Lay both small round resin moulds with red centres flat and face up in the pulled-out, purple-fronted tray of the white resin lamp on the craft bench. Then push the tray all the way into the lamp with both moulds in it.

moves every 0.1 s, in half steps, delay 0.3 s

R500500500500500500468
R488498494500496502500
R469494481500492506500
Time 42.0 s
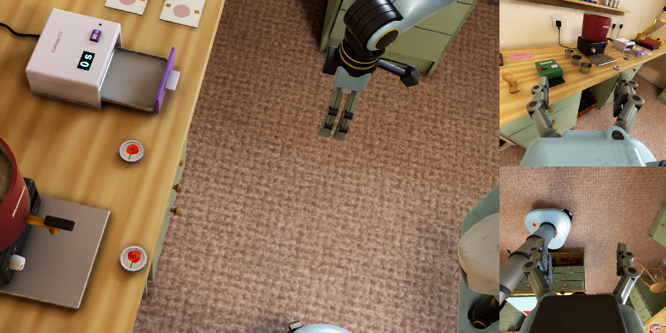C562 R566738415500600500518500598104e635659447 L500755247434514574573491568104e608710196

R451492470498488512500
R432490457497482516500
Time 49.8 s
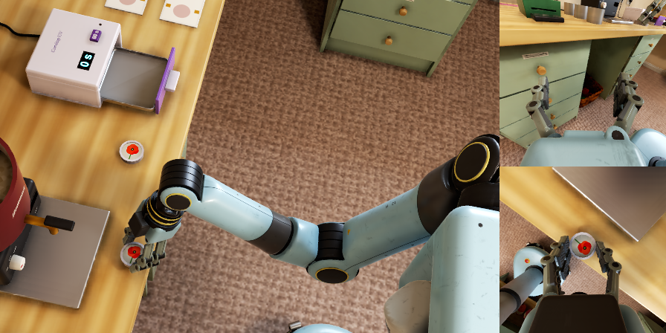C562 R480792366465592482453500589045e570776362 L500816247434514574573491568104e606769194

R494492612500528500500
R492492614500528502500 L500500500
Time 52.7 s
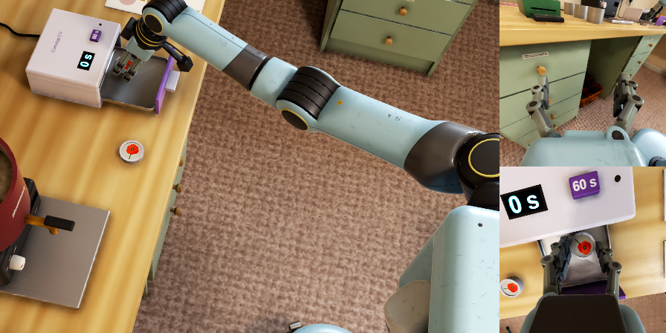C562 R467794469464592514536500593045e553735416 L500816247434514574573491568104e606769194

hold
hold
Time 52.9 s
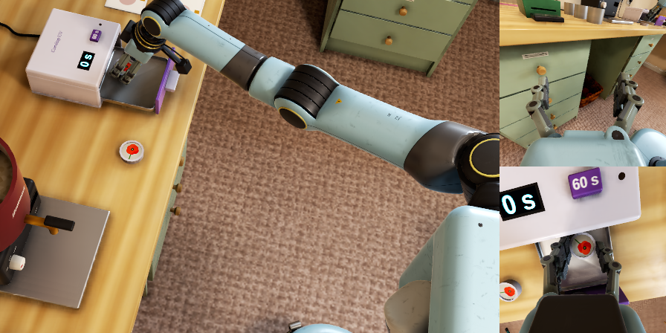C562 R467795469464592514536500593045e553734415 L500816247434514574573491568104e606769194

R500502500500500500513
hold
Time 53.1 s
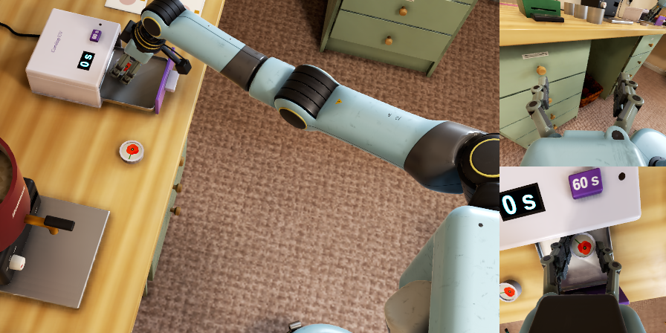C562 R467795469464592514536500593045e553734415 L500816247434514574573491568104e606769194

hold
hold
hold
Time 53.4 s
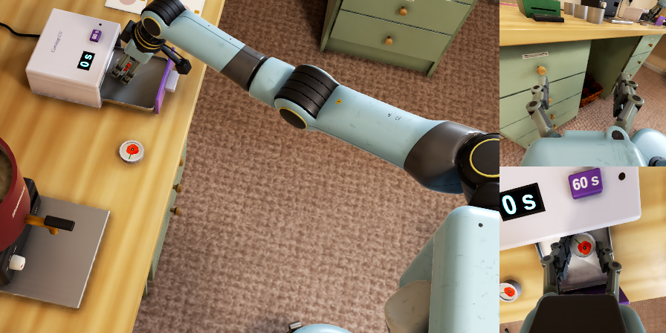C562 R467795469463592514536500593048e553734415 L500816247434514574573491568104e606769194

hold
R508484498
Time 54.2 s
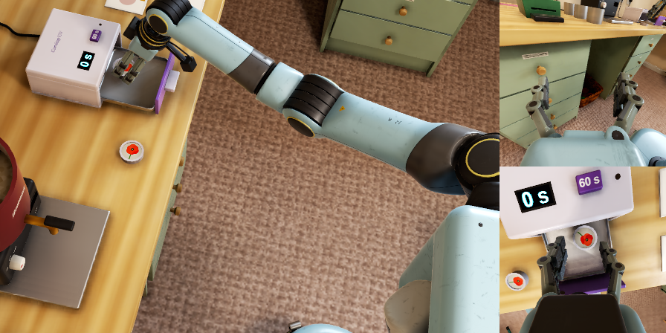C562 R470787464463592515536500593058e560745416 L500816247434514574573491568104e606769194

R500500398498498498500
R512500398498498496500
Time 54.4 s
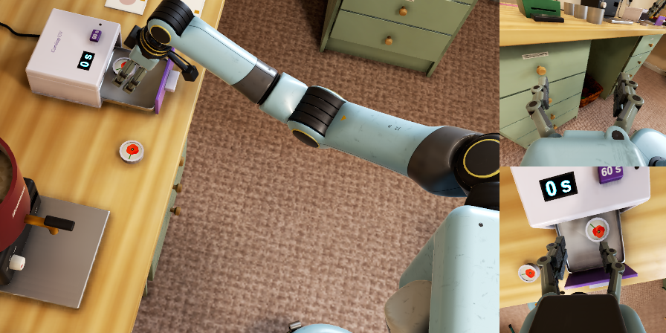C562 R470786457464592514536500593058e560748414 L500816247434514574573491568104e606769194

R522500401
R532500405
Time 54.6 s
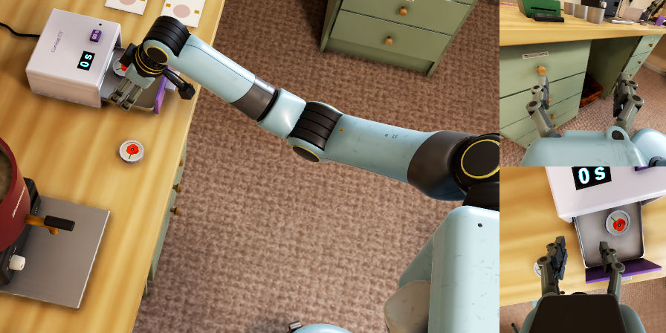C562 R470787443464592514536500593058e562755407 L500816247434514574573491568104e606769194

R539500413498500498500
R535500433
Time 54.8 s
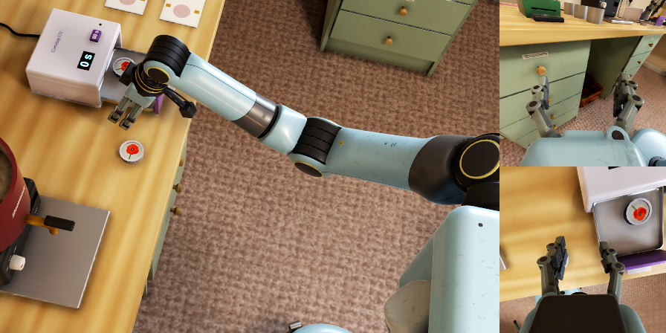C562 R472787432465593513535500594058e563761402 L500816247434514574573491568104e606769194

R524500455
R511500474
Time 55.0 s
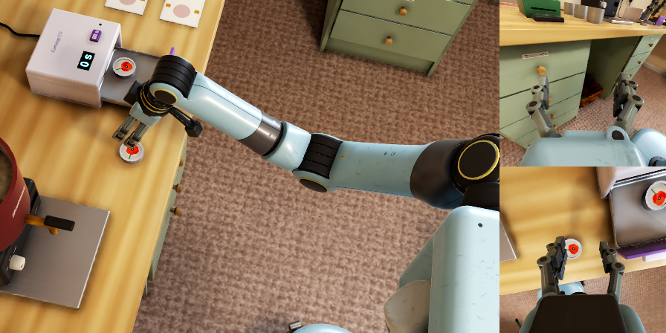C562 R476786423465593513535500594058e567766397 L500816247434514574573491568104e606769194

R504500490
hold
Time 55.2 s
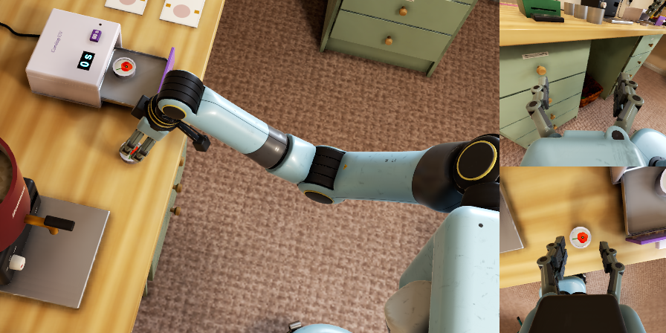C562 R479787417466593513535500594058e568769395 L500816247434514574573491568104e606769194

R502500500500500498500
hold
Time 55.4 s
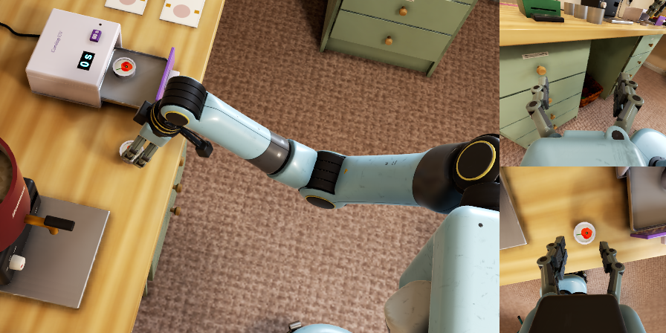C562 R479787416466593513535500594058e569769394 L500816247434514574573491568104e606769194

hold
R492518506500500500514
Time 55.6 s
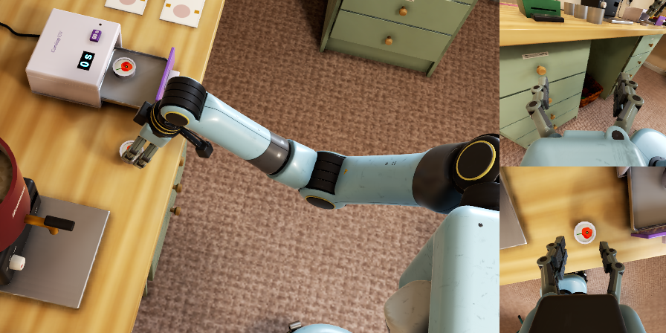C562 R479787416466593513535500594058e568769394 L500816247434514574573491568104e606769194

R483538513
R483540513
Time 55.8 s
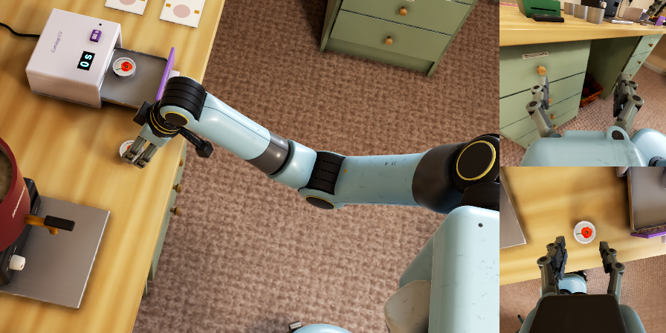C562 R479787416467593513535500594058e568769394 L500816247434514574573491568104e606769194

R488532510
R490528506
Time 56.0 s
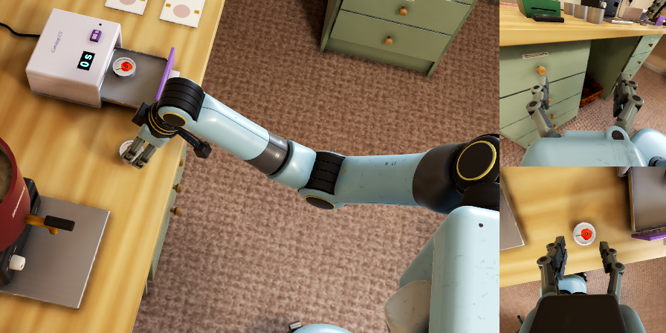C562 R478791418467593513535500594066e568769394 L500816247434514574573491568104e606769194

R490526504
R494514502
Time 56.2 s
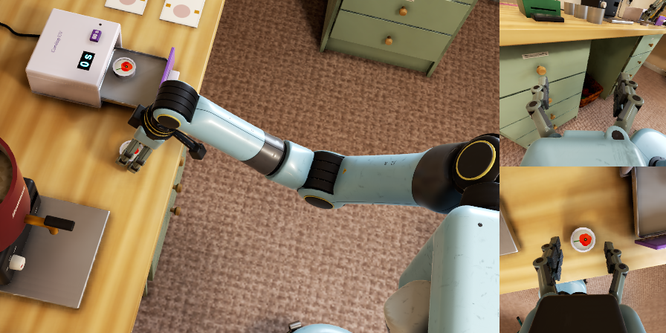C562 R476795419467594513535500594072e568769393 L500816247434514574573491568104e606769194

hold
R502498500
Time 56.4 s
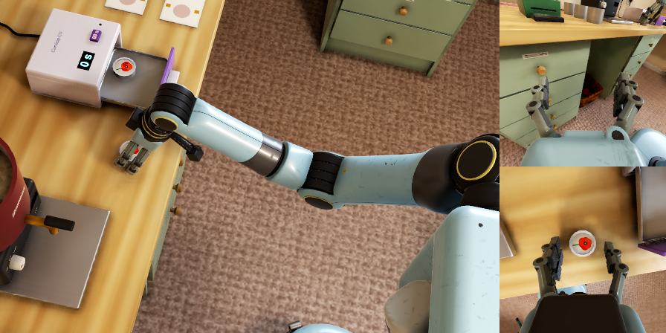C562 R475798419467593513535500594072e567769393 L500816247434514574573491568104e606769194

hold
R500500500500500500470
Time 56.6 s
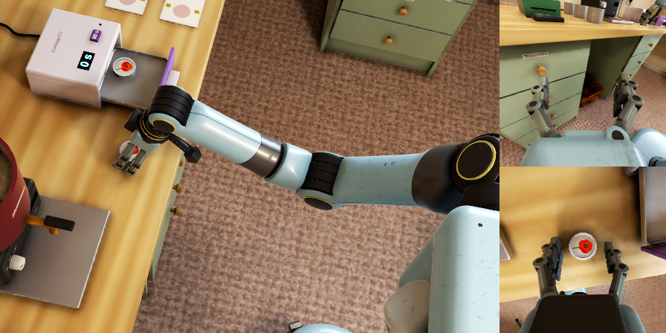C562 R475798419467593513535500594072e567769393 L500816247434514574573491568104e606769194

hold
hold
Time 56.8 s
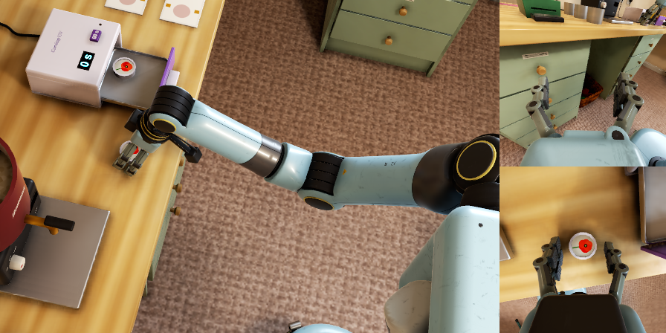C562 R475798419467593513535500594072e568769393 L500816247434514574573491568104e606769194

hold
hold
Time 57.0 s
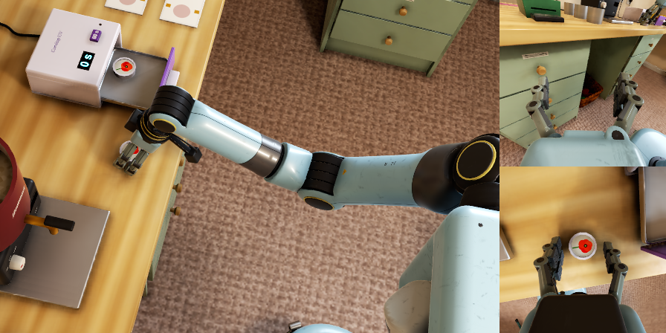C562 R475798419467593513535500594060e568769393 L500816247434514574573491568104e606769194

hold
R500494502
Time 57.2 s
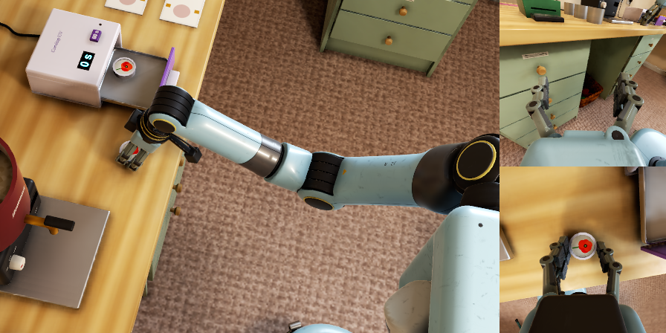C562 R475798419467593513535500594048e568769393 L500816247434514574573491568104e606769194

R498474506
R493452514500500500495
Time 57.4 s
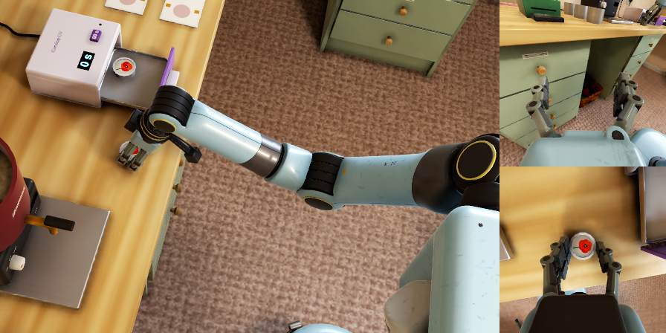C562 R475798419467593513535500594045e568769393 L500816247434514574573491568104e606769194

R482448541
R477458573
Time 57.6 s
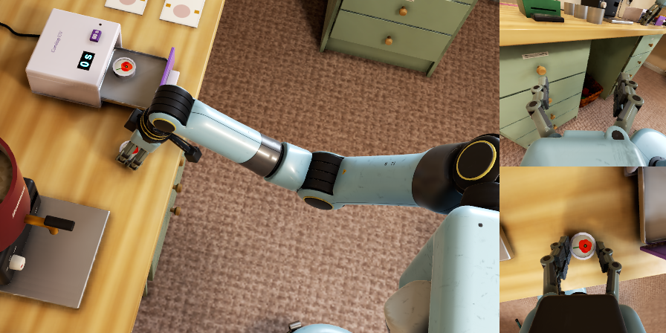C562 R474796420467593513535500594045e567768394 L500816247434514574573491568104e606769194

R486474598
R504486606
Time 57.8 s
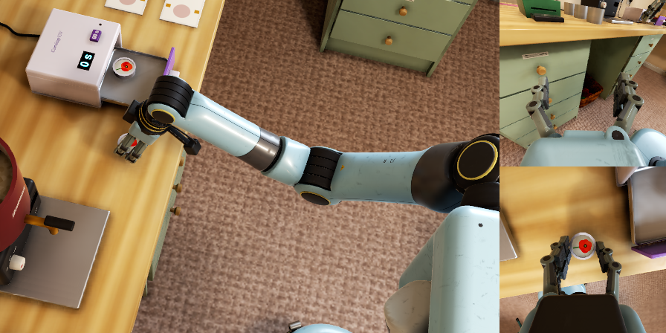C562 R473791422467593513535500594045e566767394 L500816247434514574573491568104e606769194

R516492611
R520496607
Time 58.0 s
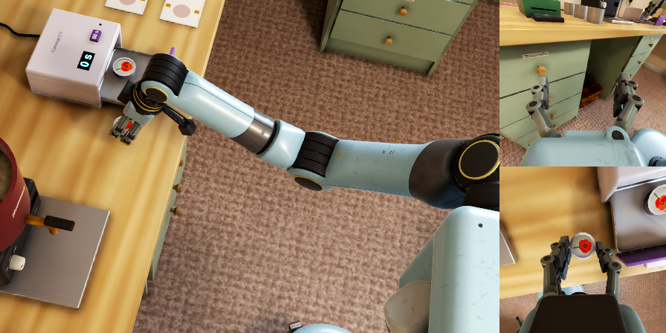C562 R471787434467594513535500594045e561759403 L500816247434514574573491568104e606769194

R517500587500502502500
R512500560
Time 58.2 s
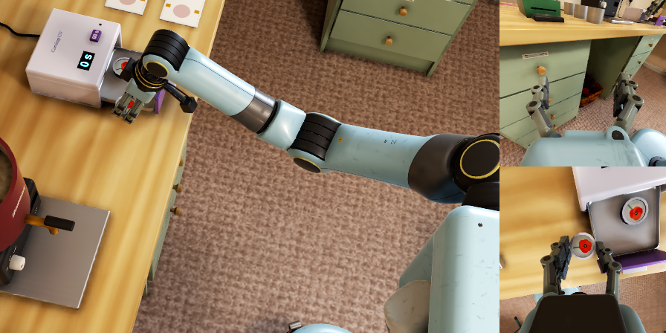C562 R472786446467594512535500594045e562754409 L500816247434514574573491568104e606769194

R507498532
R504498510
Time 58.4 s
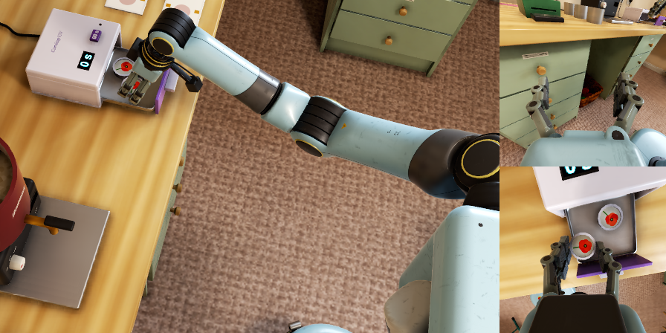C562 R474786454467594512535500594045e563752412 L500816247434514574573491568104e606769194

hold
hold
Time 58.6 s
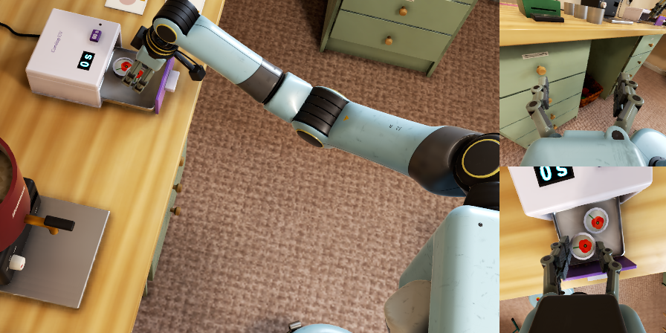C562 R475787459467593512536501593045e563749415 L500816247434514574573491568104e606769194

hold
R506516500
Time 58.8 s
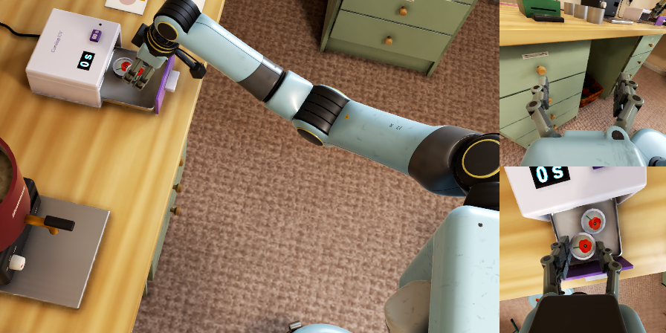C562 R475786460466593513536500593045e563749416 L500816247434514574573491568104e606769194

R512532500
R512532500
R508522500
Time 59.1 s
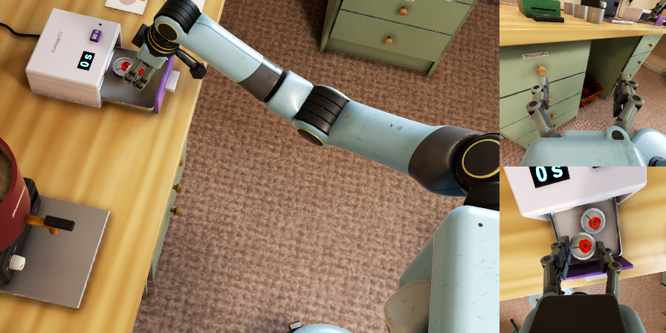C562 R475786460466593513536500593045e563749416 L500816247434514574573491568104e606769194

R504516498
R502514498
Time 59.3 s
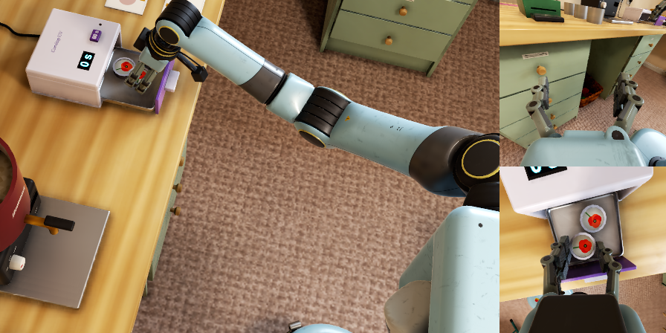C562 R476791460467593513536500593045e565751416 L500816247434514574573491568104e606769194

R500510500
hold
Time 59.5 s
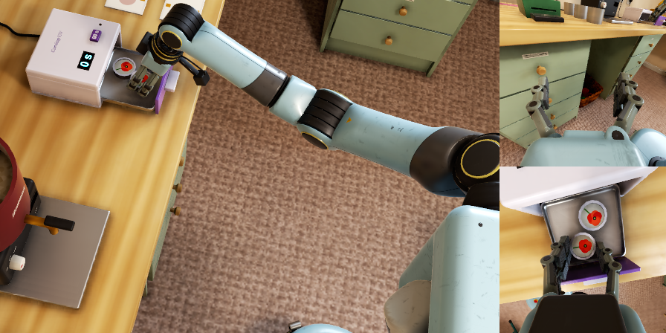C562 R477793460466593513536500593045e566752416 L500816247434514574573491568104e606769194

hold
R502498500500500500513
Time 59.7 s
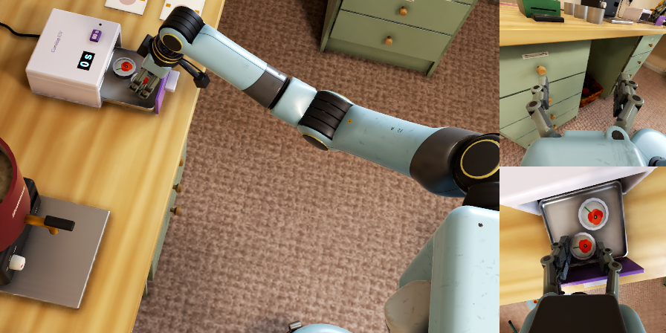C562 R477795460466593513536500593045e566752416 L500816247434514574573491568104e606769194

hold
hold
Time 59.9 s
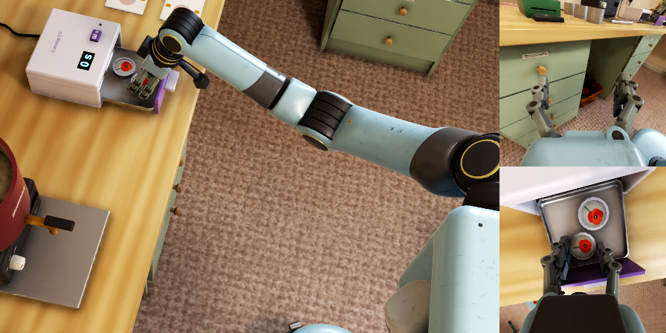C562 R477795460466593513536500593045e566752416 L500816247434514574573491568104e606769194

hold
R500500500
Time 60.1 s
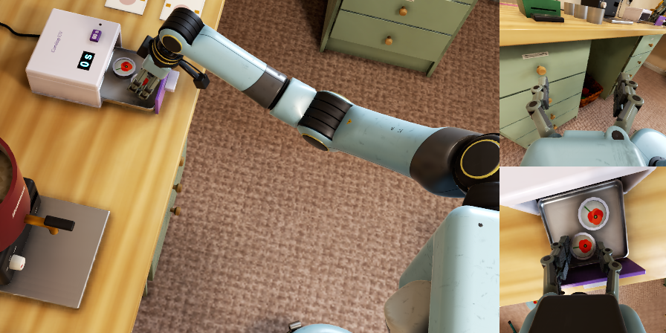C562 R477795460466593513536500593048e566752416 L500816247434514574573491568104e606769194

hold
hold
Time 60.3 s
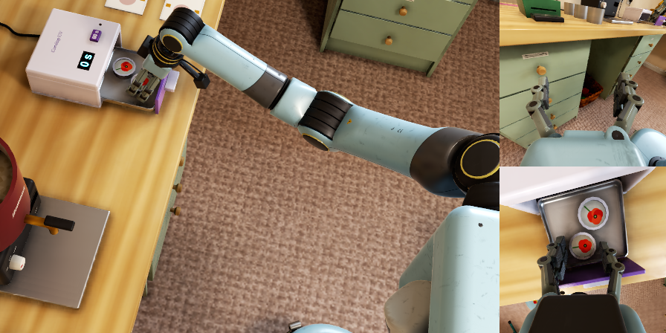C562 R477795460466593513536500593058e566752416 L500816247434514574573491568104e606769194

R498480500
R498460500
R512442502500498500500
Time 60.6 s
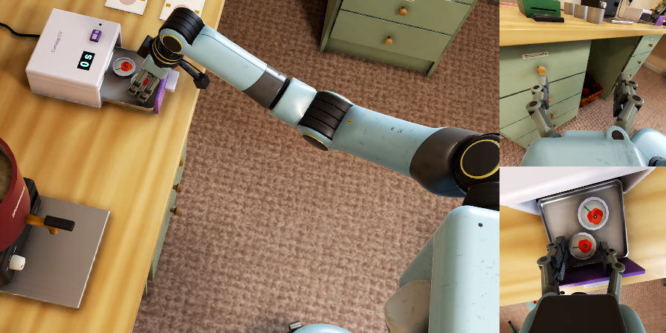C562 R477795460466593513536500593058e566752416 L500816247434514574573491568104e606769194

R534436501500496502500
R564452502502494502500
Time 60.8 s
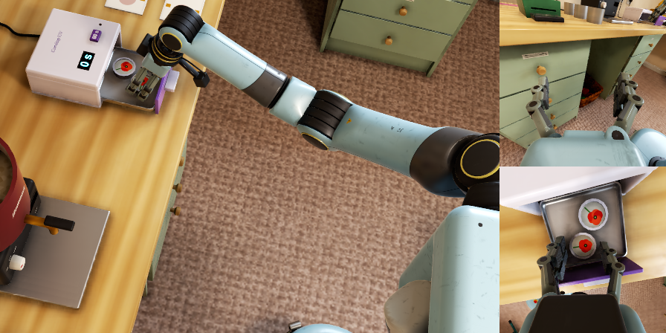C562 R477791460466593513536500593058e566751416 L500816247434514574573491568104e606769194

R590474501502492502500
R600492500500492502500
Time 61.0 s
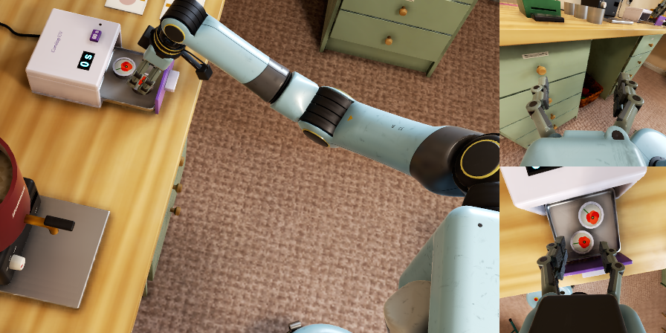C562 R479785460466593513535500594058e566751417 L500816247434514574573491568104e606769194

R596504500498492502500
R576508499498494502500
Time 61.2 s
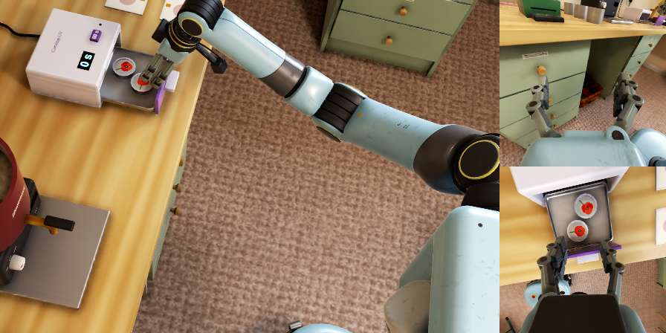C562 R487781460465593513533499594058e573753421 L500816247434514574573491568104e606769194

R554506498
R528504499498498500500
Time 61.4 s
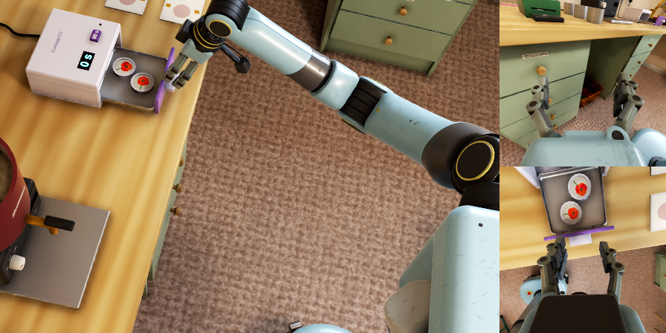C562 R498780460463592513530499595058e586755427 L500816247434514574573491568104e606769194

R510502498
hold
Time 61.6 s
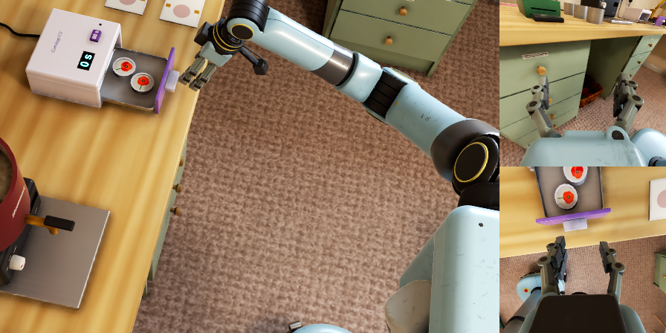C562 R506782460462592512529499596058e601752434 L500816247434514574573491568104e606769194

hold
hold
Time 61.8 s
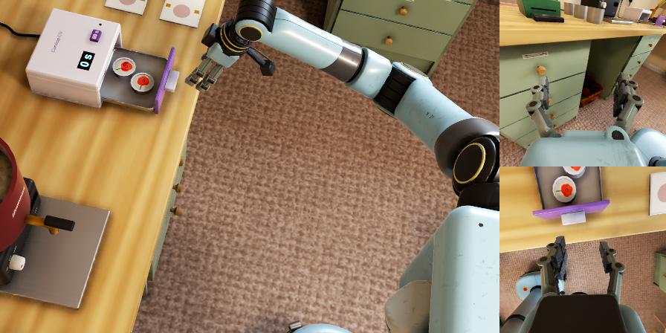C562 R507782460462592511528500596058e603752435 L500816247434514574573491568104e606769194

R500524500500500500460
R498550502500500500460
R494556502500500500460
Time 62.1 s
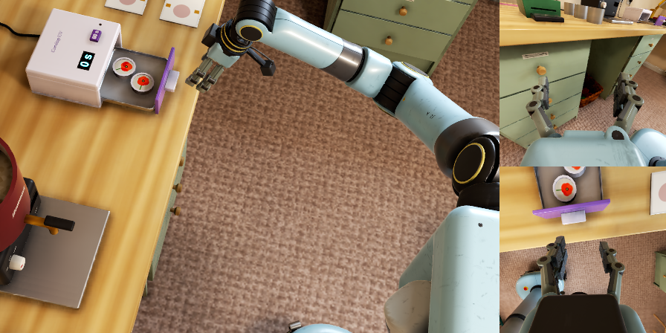C562 R507782460462592511528500596058e603751435 L500816247434514574573491568104e606769194

R486544503500498500469
R478524503
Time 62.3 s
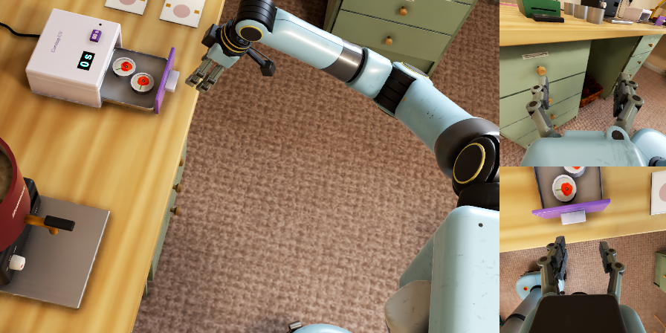C562 R507785460462592511528500596051e603754433 L500816247434514574573491568104e606769194

R470508505
R462500509
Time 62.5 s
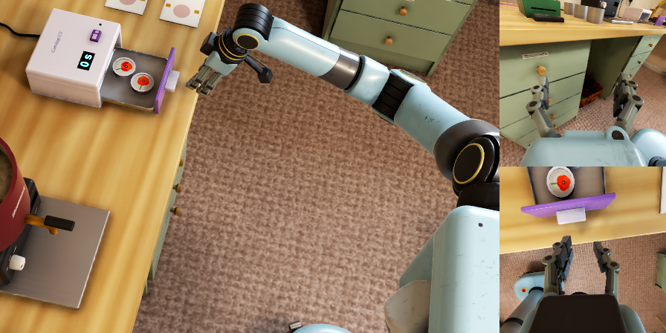C562 R506791460463592511528500596025e602756431 L500816247434514574573491568104e606769194

R454500510
R444498510
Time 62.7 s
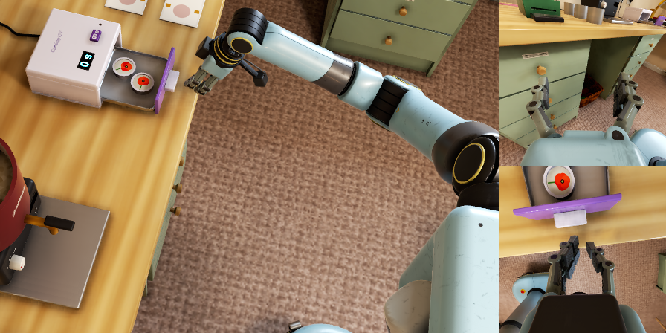C562 R503794461463592510527500596014e597757429 L500816247434514573573491568104e606769194

R438498512
R436498512
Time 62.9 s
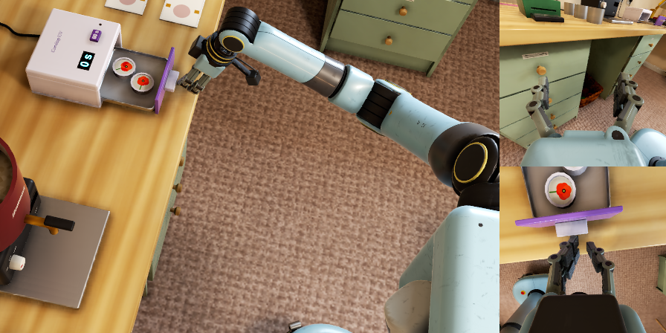C562 R499794462463592510527500596014e591758427 L500816247434514573573491568104e606769194

R436498512
R442498512
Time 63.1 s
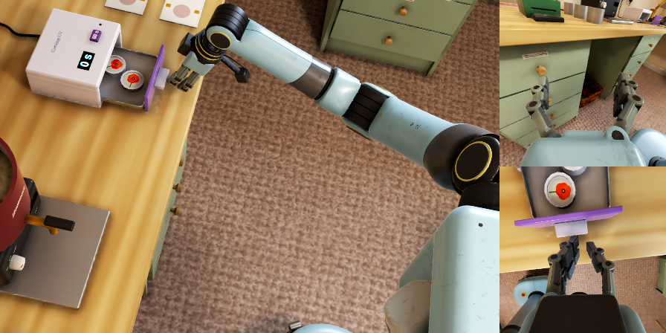C562 R492794463463592510527500596014e582757424 L500816247434514573573491568104e606769194

R450496510
R460496506
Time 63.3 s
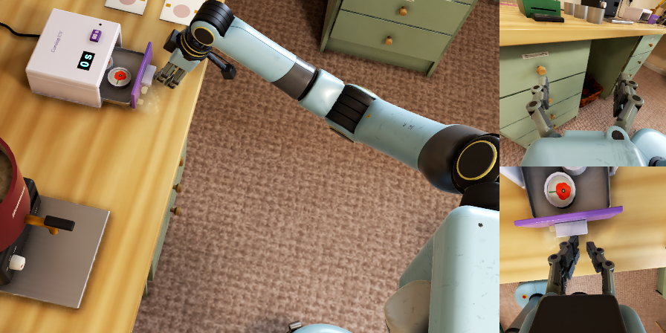C562 R487794464463592510527501596014e578755422 L500816247434514573573491568104e606769194

R472496505
R482498503
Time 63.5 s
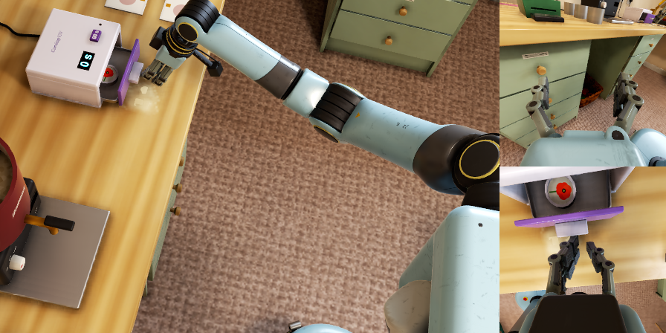C562 R479794466463592510527500596014e567750419 L500816247434514573573491568104e606769194

R488498504
hold
